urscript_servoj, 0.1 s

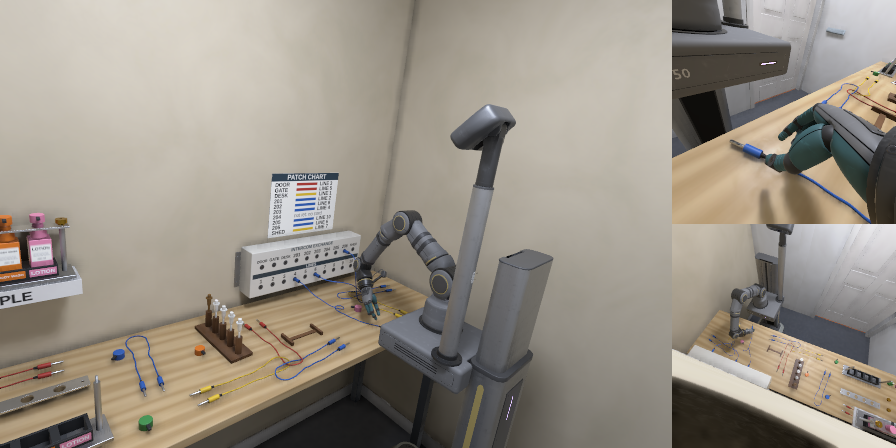R joints 5 50 1 98 17 79 -117, 324 16 50, -52 -24 -82, -41 91 0, 15, tips 13 20 105, 13 59 106, 6 36 62. Torso joints 578. Base. Camera -513 1120 777, 69 -68 -26, -67 -73 11
servoj([0.0944, 0.8689, 0.0192, 1.7075, 0.3041, 1.3815, -2.0466])
rq_move(208)
set_thumb([0.013, 0.020, 0.105])
set_index([0.013, 0.059, 0.106])
set_middle([0.006, 0.036, 0.062])
set_torso([0.578])
set_base([0.000, 0.000, 0.0000])

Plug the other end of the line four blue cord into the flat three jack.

servoj([0.0996, 0.8705, 0.0166, 1.7309, 0.3014, 1.3585, -2.0589])
set_index([0.013, 0.059, 0.105])
set_middle([0.006, 0.037, 0.062])
